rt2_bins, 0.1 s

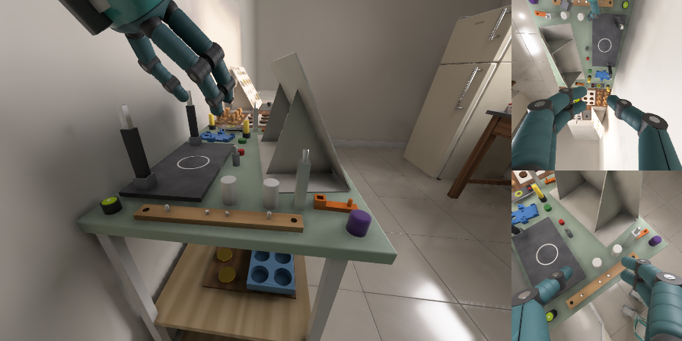R 475 -37 210, 33 -48 -81, -83 -55 -2, 69, tips 0 -44 145, 12 42 146, -12 43 146. L 576 -2 532, 38 -18 -91, 42 91 0, 28, tips 0 23 145, 12 -22 147, -12 -22 147. Base. Head -18 28. Camera 192 -28 239, 84 -27 -47, -31 -95 0

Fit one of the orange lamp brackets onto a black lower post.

0 117 115 125 140 134 111 115 128 128 128 128 128 128 128 128 128 128 128 128 128 128 128 199 128 128 128 128 128 128 128 128 128 128 128 128 128 128
